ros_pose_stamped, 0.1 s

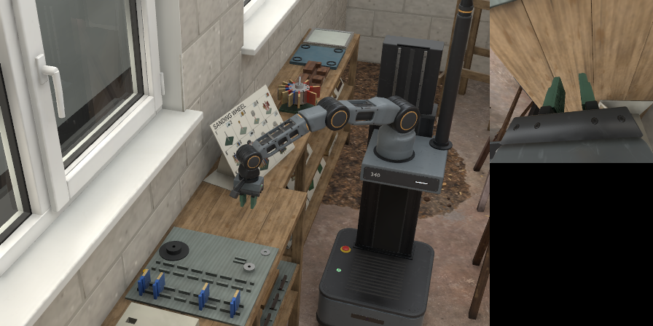R 510 -446 89, 1 -1 -100, 0 -100 1, 27. Base. Camera 2312 155 1437, -80 -27 -53, -32 95 0
pose: {position: {x: 0.5099, y: -0.4463, z: 0.0888}, orientation: {x: 1.000, y: -0.001, z: 0.004, w: 0.003}}
gripper: {position: 0.0265}
base: {forward: 0.0000, left: 0.0000, turn_left: 0.000}

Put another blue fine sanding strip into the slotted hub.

pose: {position: {x: 0.5095, y: -0.4463, z: 0.0889}, orientation: {x: 1.000, y: -0.001, z: 0.004, w: 0.003}}
base: {forward: 0.0577, left: 0.0001, turn_left: 0.002}
